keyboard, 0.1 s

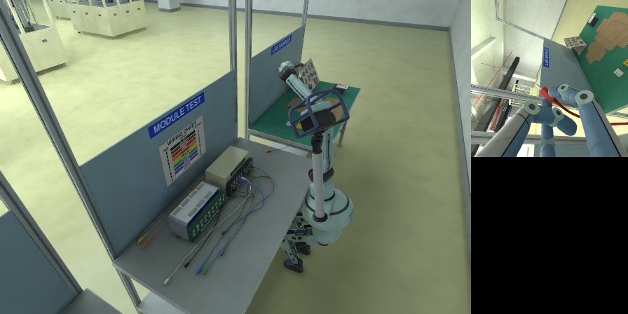R 332 650 1821, 17 16 97, -19 97 -13, 18, tips 0 28 102, 11 0 143, -11 1 143. Base. Camera 1350, -1 61 79, 100 1 0

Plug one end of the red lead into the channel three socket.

> a19 f9 s13 k2 q3 x15
